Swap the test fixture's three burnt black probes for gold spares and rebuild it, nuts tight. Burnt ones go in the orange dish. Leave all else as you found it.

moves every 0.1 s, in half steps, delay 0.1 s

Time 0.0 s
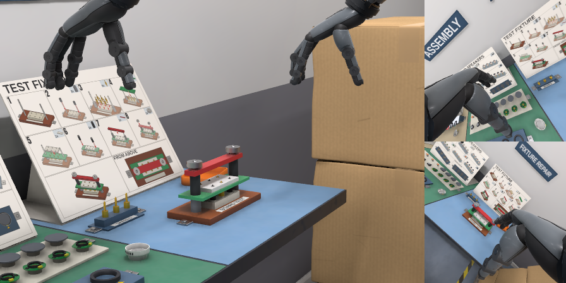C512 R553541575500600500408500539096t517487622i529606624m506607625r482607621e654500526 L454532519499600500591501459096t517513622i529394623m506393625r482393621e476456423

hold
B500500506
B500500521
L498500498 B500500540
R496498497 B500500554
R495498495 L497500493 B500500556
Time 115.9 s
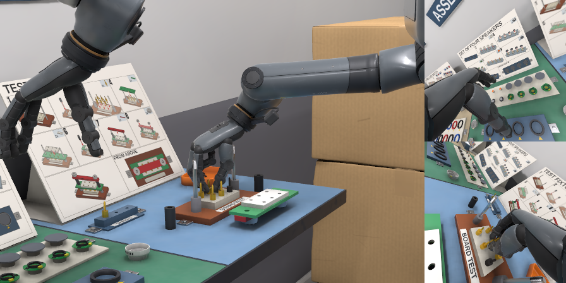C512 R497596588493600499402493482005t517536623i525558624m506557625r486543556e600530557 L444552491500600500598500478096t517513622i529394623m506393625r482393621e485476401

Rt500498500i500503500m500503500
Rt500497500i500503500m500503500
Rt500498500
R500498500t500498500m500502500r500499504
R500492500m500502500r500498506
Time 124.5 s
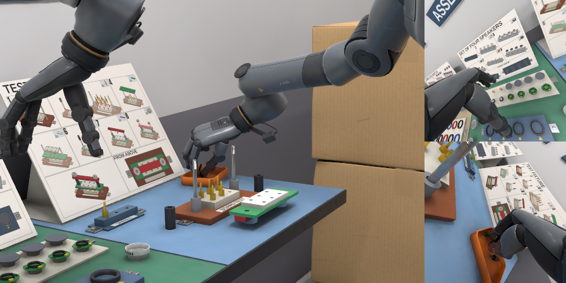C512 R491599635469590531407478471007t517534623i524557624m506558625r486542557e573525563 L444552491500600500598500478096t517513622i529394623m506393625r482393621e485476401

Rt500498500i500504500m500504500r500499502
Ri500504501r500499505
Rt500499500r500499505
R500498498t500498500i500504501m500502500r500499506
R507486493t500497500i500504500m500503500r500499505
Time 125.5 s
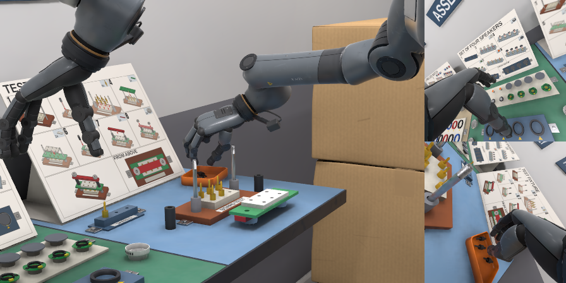C512 R492589631470590530407478472020t516528623i525566625m506565625r487540566e586527563 L444552491500600500598500478096t517513622i529394623m506393625r482393621e485476401

R447474425489496492500t501503499i500498499m500498499
R439484413487496492500t501507499i500497499m500497499r500500498 L498500498
R438490409487498490500t501500500i500499500m500499500r500500501
R440492409487498490500t500503500i500498500m500498500r500500499
R442496409487496490500t500505499i500497500m500497499r500500498
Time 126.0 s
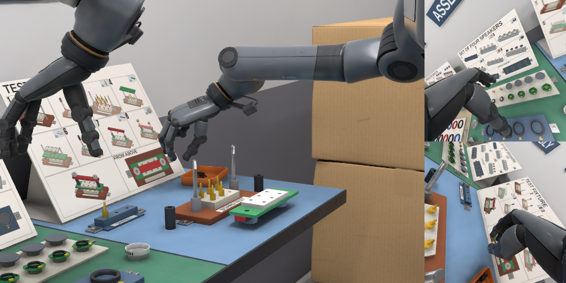C512 R478584608477595520406484471014t517533623i525563624m506563624r487540566e583529561 L444552490500600500598500478096t517513622i529394623m506393625r482393621e485476401

R440498409487496490500t500499500i500501500m500500501r500500501 L500500502
R439500411487498492500t500502500i500499500m500499500r500500501
R439502411487498492500t500496501i500501501m500501501r500500502
R438504409487496490500
R440506409487496490500m500501500
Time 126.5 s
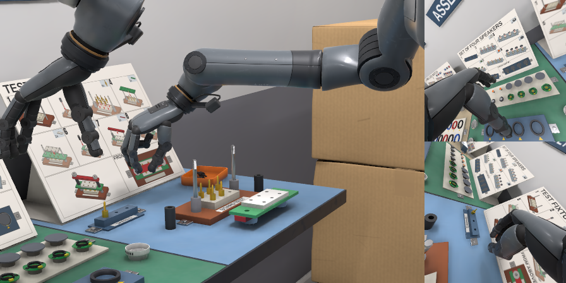C512 R461584583486599508405489470011t517534623i525562625m506561624r487540566e571531556 L444552491500600500598500478096t517513622i529394623m506393625r482393621e485476401

R443508414489496492500
R449512425491498492500
R464518446493498495500
R479520468494498497500
R492512487
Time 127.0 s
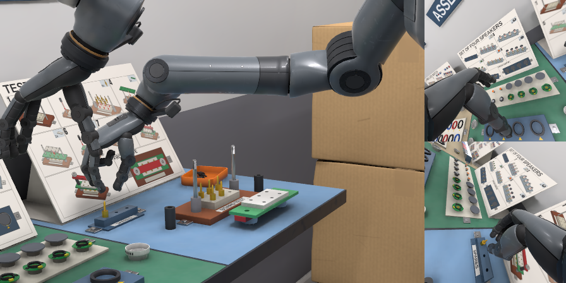C512 R449588563493600499405493468014t517532623i525562625m506562624r487540567e558532551 L443552491500600500598500478096t517513622i529394623m506393625r482393621e485476401

R499502496 L502498500
hold
hold
R500518500
R500536500
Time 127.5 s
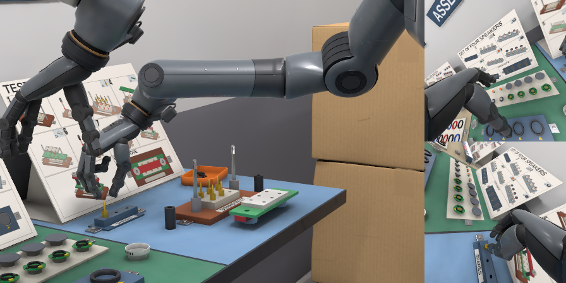C512 R448589562493600498405493468014t517532623i525562625m506562624r487540567e558532550 L444551491500600500598500478096t517513622i529394623m506393625r482393621e485476401

R500542500
R502538500
R502524500
hold
hold
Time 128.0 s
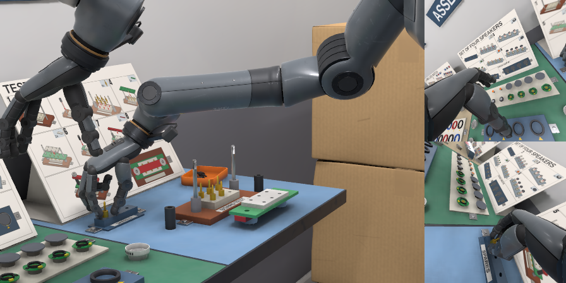C512 R448598562493600498405493468014t517532623i525562625m506562624r487540567e556532548 L444551491500600500598500478096t517513622i529394623m506393625r482393621e485476401

Rt499502500i500496499m500498500
Rt499504500i499494499m500495500
hold
Rt500504500i500496500m500495500
Rt500504500i500496500m500495500
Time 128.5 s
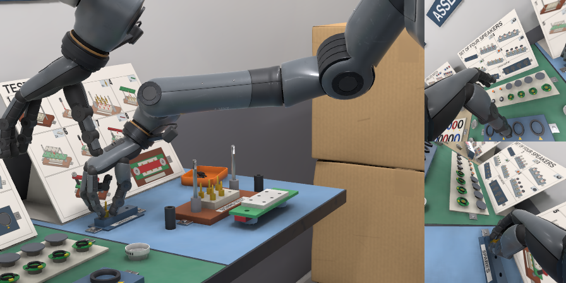C512 R448598562493600498405493468006t516535624i524557624m506558625r487540567e556532548 L444551491500600500598500478096t517513622i529394623m506393625r482393621e485476401

Rt501500500m500499500
Rt501503499i500500499m500499499
Rt501507498i500499499m500497498r500500498
Rt501510497i500498499m500496498r500500497
Rt500507498m500497499
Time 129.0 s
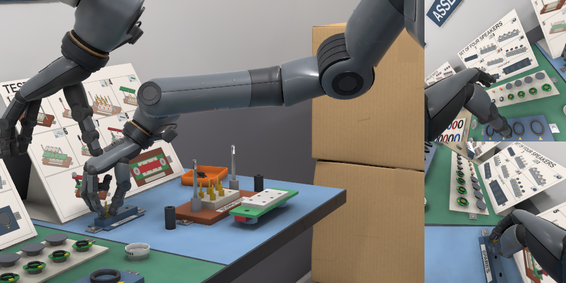C512 R448598562493600498405493468003t517536623i524556624m506557625r487540565e556532548 L444551491500600500598500478096t517513622i529394623m506393625r482393621e485476401

Ri500496499m500496498r500500497
Rt500506498r500500497
hold
Rr500500497
Rt500507498
Rr500500497
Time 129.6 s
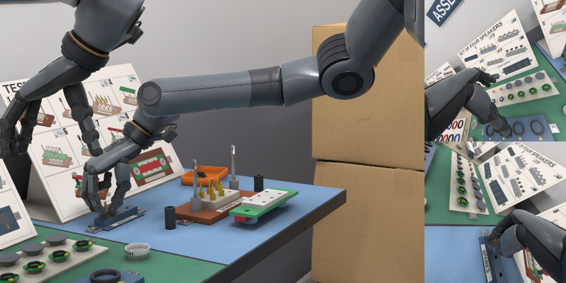C512 R448598562493600498405493468003t517536623i524556624m506556624r487540560e556532548 L444551491500600500598500478096t517513622i529394623m506393625r482393621e485476401

Rr500501497
R500496500t500508498
R500482500
R502464500m500495498r500501499
R512448504500498500500i500496498
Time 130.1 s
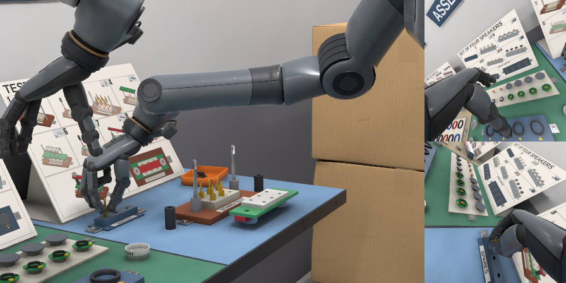C512 R448594562493600498405493468003t517537623i524556624m506557624r487542557e557532549 L444551491500600500598500478096t517513622i529394623m506393625r482393621e485476401

R524440512500494500500t500508497r500501499
R549442524500488498500t500509497
R573454534500484498500
R586468542500482498500
R592480545500480498500
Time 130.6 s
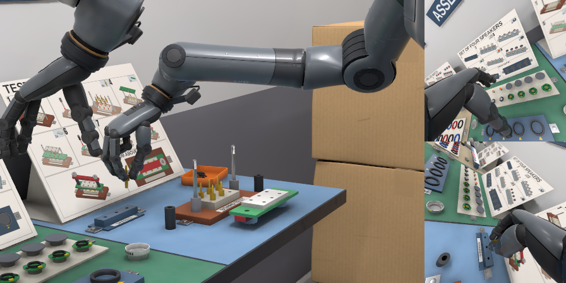C512 R463581569494600499410494458002t516537623i524555624m506557625r486543556e571530558 L444551491500600500598500478096t517513622i529394623m506393625r482393621e485476401

R592490547500478498500
R592496545498478498500
R592500545498480498500e553488513
R592504545500480498500
R592510545501478496500
